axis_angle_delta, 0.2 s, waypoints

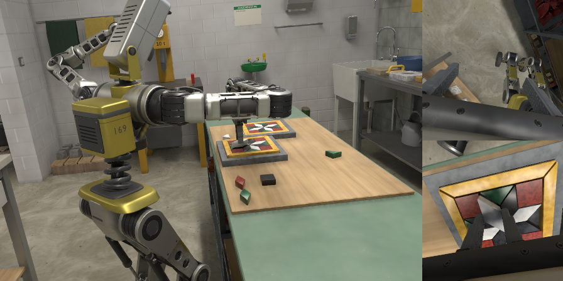R 398 -184 942, 1 0 -100, 71 70 1, 30. L 282 339 1179, 0 0 -100, 0 -100 0, 110. Base. Camera -665 -974 1368, 71 63 -31, 64 -76 -8

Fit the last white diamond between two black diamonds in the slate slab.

right position: 0.0 0.0 -0.6; gripper: 2.0
left position: 0.0 0.0 0.0
base: 0.0 0.0 0.0
